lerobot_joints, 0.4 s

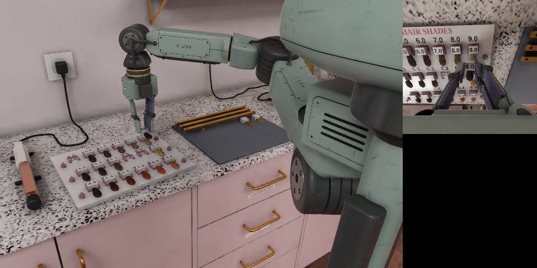R joints 37 106 -88 83 -74 95 49, 790 58 73, -1 -1 -100, -3 -100 1, 21. Torso joints 565. Base. Camera 0 416 476, 73 -52 -45, -58 -82 1
{"j1.pos": 37.1, "j2.pos": 106.0, "j3.pos": -87.7, "j4.pos": 83.5, "j5.pos": -74.4, "j6.pos": 94.6, "j7.pos": 49.2, "grip.pos": 18, "t1.pos": 564.8, "forward.pos": 0.0, "left.pos": 0.0, "turn_left.pos": 0.0}

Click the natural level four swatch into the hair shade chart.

{"j1.pos": 23.2, "j2.pos": 106.0, "j3.pos": -89.8, "j4.pos": 74.9, "j5.pos": -74.6, "j6.pos": 94.6, "j7.pos": 54.0, "grip.pos": 10, "t1.pos": 564.8, "forward.pos": -0.1, "left.pos": -0.1, "turn_left.pos": 0.0}
